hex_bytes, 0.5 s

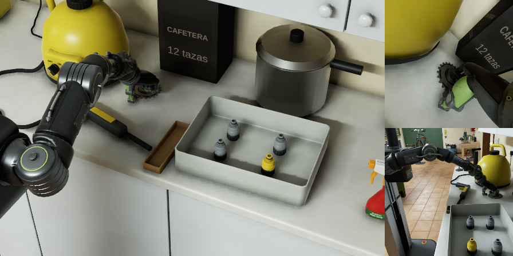R -163 1222 1569, 0 100 0, 56 0 83, 26, tips 19 22 98, 19 78 98, 6 50 71, -12 46 64, -26 44 58. Camera 1222, 0 65 76, 100 0 0

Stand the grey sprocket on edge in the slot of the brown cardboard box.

7FB7FA7FF800800800B45800800800800800800800800800800800800800800800
